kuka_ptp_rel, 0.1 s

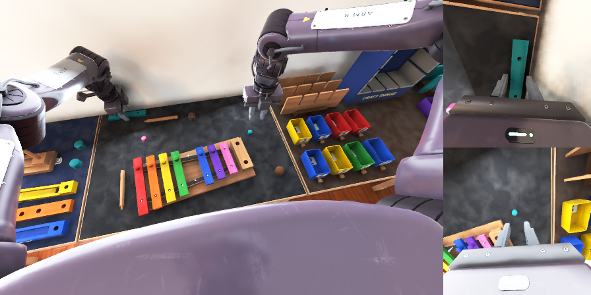R joints 112 40 -123 100 -69 14 -27, 498 -213 875, 0 0 -100, -10 -100 0, 30. L joints 87 17 -127 32 -56 26 27, 692 298 777, 16 0 -99, 99 -1 16, 39. Torso joints 669. Base. Camera 122 -13 1363, 48 -9 -87, -19 -98 0

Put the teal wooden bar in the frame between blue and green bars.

L: GRIP(0.0)
